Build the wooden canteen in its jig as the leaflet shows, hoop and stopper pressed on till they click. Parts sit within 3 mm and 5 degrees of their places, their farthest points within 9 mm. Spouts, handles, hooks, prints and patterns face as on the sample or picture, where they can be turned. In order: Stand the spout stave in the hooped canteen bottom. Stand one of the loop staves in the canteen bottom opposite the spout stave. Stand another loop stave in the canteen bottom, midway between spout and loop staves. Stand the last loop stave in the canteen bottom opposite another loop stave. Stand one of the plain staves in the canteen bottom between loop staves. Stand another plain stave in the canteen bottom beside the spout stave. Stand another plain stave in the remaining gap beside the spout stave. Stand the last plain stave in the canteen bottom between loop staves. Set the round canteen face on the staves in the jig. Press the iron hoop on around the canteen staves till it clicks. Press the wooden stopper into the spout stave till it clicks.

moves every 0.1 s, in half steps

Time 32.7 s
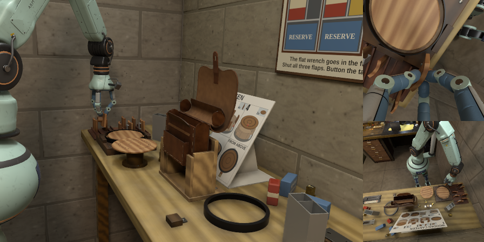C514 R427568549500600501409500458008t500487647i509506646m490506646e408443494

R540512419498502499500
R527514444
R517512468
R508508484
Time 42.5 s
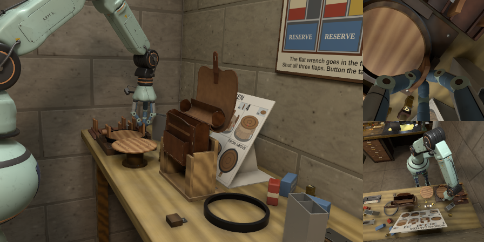C514 R467577555498600500587502548008t500487647i510506647m490506646e429459501

Rt500498500i502501500m498501500
Rt500496500i504502500m496502500
Rt500496499m495503500
hold
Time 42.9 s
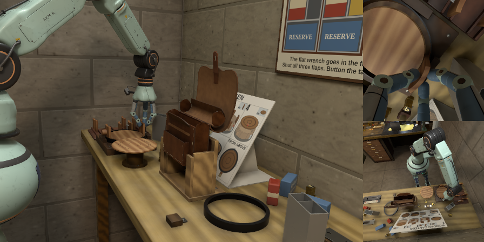C514 R467577555498600500587502548014t500483647i513508647m489507645e429459501

Rm495502502
Rt500499500m495502502
R500494500t500492500i507504500m487506502
R500484500m485507502
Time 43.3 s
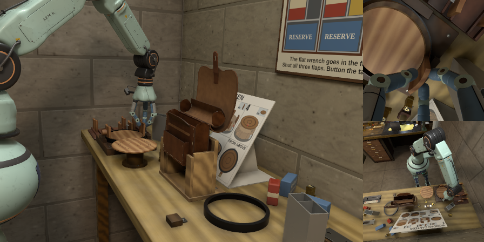C514 R466577555497600500587502548022t500480647i516509647m484510646e429459501

R499474511m491504501
R496466529500502500500m499501500
R492472557501504498500m503499500
R488486587499506497500
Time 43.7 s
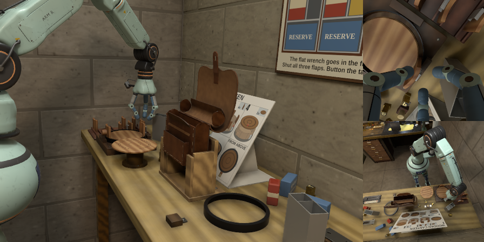C514 R466570561498600501588502547035t500474647i521512647m476513647e427459502

R484498607499508497500
R482502615501508498500
R484510607501508498500
R487522588501506498500
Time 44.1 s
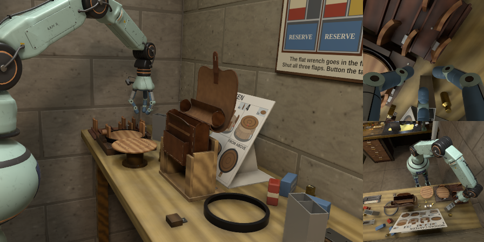C514 R462571585499600499591501542034t500474647i521512647m478513647e425473515

R491530563501506498500
R496532534
R497524514503502499500
hold
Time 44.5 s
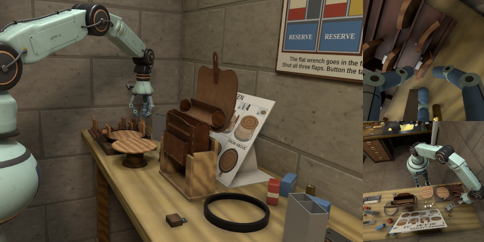C514 R460577594500600500592500539034t500474647i521512647m478513647e425484521

R500502500
Rt500501500
hold
R500506500t500502499i497498499m502499499
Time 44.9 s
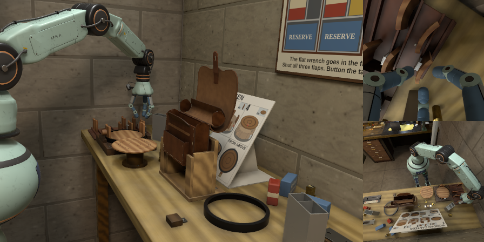C514 R460577594500600500592500539034t500475647i521512647m478513647e425484521

R500518500498498499500t500504499i494496498m506497498
R500526500498496499500t500501499i498499499m502499499
R500526500t500503499i497498499m504498499
R500520500t500508501i498499501m506496501
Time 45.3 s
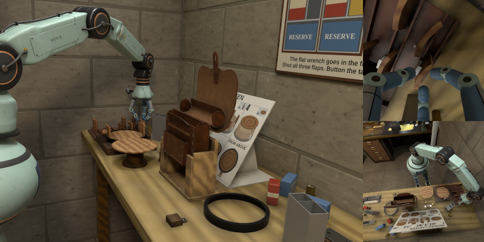C514 R460582594500600499591500541027t500478646i518510645m481511645e425487522

R500510500
Rt500503501i498499501m502499501
Rt500502500i496498500m503499500
R500500500t500503499i497498499m503498499
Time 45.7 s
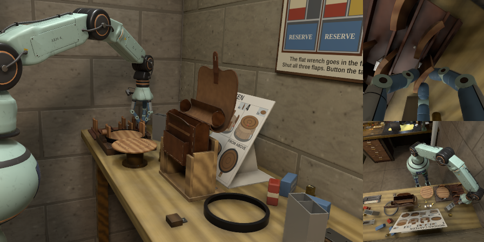C514 R460583594500600500591500541017t500484647i515509647m486508647e425488523

Rt500505498i496498498m505497498
Ri497498498
Rt500504498m504497498
Ri498498499
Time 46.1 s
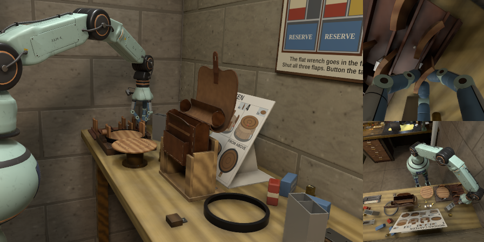C514 R460583594500600500591500541011t500486646i512508645m490507646e425488523

hold
Rm502498499
hold
R500492500
R500480500
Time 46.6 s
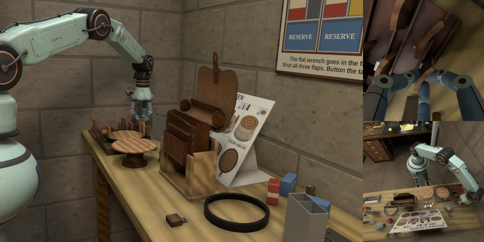C514 R460583594500600500591500541010t500486646i512508645m490507645e425487522

R501458498500498500500
R500438491500494500500
R498434470500482500500
R496440444499466502500
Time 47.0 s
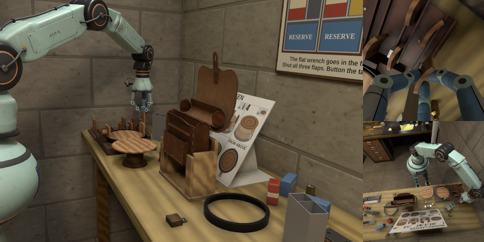C514 R460571591501600500588499547010t500486646i512508645m491507645e424478518

R495454416497448501500
R495468398497436501500
R494478391497430501500
R494482388496428503500
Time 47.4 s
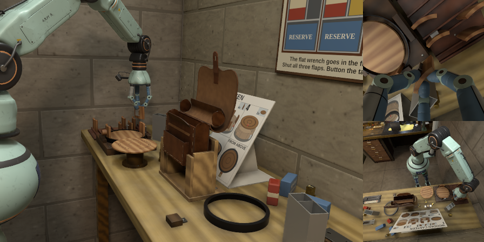C514 R459563570501600500559500581010t500486646i512508645m491507645e422458505

R494486386496428503500
R494494388496430503500
R493506397496430503500
R493516406497430501500
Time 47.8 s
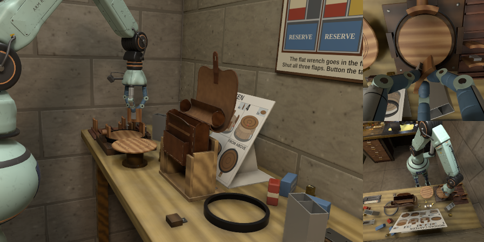C514 R458562546501600499508501600010t500486646i512508645m491507645e420446491

R495528423497432501500
R496536439496434503500
R497534458496450503500
R499524477497468501500
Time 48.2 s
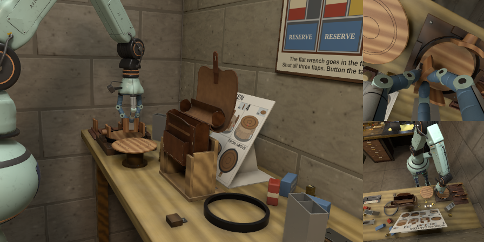C514 R457569532501600498463502593010t500486646i512508645m491507645e420444487

R499512488498484499500
hold
hold
hold
R500504500
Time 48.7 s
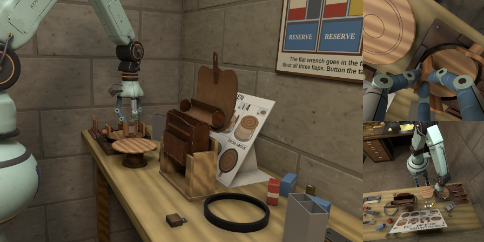C514 R457571531502600497457503590010t500486646i512508645m491507645e421444487

R499510502499502497500
R501516503
R500520500499502497500
R500520500
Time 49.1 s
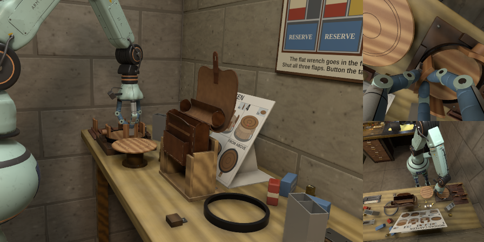C514 R457574531503600497458504590010t500486646i512508645m491507645e421445488

R500518500
R501516498
R501512498
hold
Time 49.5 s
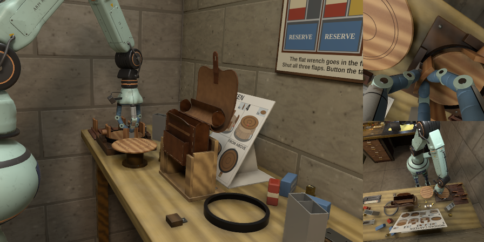C514 R457577531504600497458505591010t500486646i512508645m491507645e423447490

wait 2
Rt500503499m501498499
Rt500501500i501500500m498500500
Rt500497500i503501501m495501501
Rt500496500m495502501
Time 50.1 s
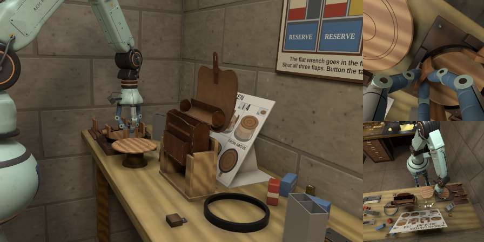C514 R457577531504600497458505591014t500484646i513508645m488507646e423447490

Ri503501501m495502501
Rm497501501
R500494500t500496501i504502501m496502501
R500484500t500497500m497502500
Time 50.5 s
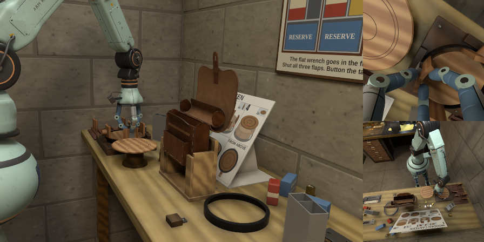C514 R457576531504600497458505591022t500481647i516510646m484510647e423447490

R499474511500492500500
R495468527500478500500t500499500
R490472553499458502500m499500500
R485484585500436504500
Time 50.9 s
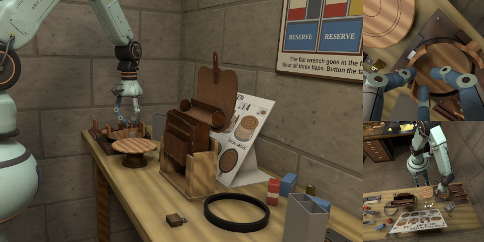C514 R456570539504600497438504578025t500479647i518510647m482510646e420445490

R480496602499420506500
R478502610499412506500
R479502613500412504500
R479502613501410503500
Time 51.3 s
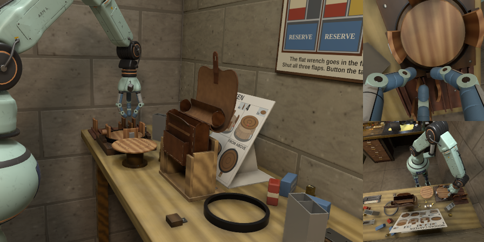C514 R451570564502600498403502523026t500479647i518510647m482510646e419454502

R480508602503412504500
R484520591503414504500
R487526568503426504500
R492528537504448502500
